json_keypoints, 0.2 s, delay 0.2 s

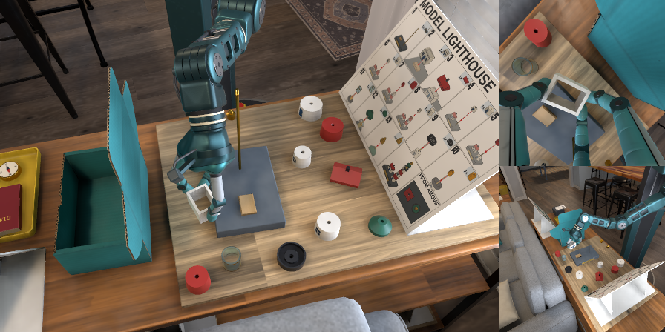R 112 -619 107, -19 -17 -97, -72 70 2, 43, tips 0 -61 153, 12 7 153, -13 7 153. Base. Camera 343 -1026 792, -18 57 -80, 96 29 -1
{"arm": {"points": [133.9, -599.1, 223.4, 134.3, -641.1, 106.6, 88.9, -597.1, 107.7], "thumb": [0.0, -60.7, 153.1], "index": [12.4, 7.2, 153.2], "middle": [-12.8, 7.4, 153.3]}, "base": [0.0, 0.0, 0.000]}

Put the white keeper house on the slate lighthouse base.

{"arm": {"points": [207.6, -562.1, 236.3, 191.9, -597.9, 120.3, 167.0, -556.0, 121.0], "thumb": [0.0, -50.6, 153.1], "index": [7.7, 4.3, 151.1], "middle": [-8.0, 4.5, 151.1]}, "base": [-0.1, 0.0, 0.000]}
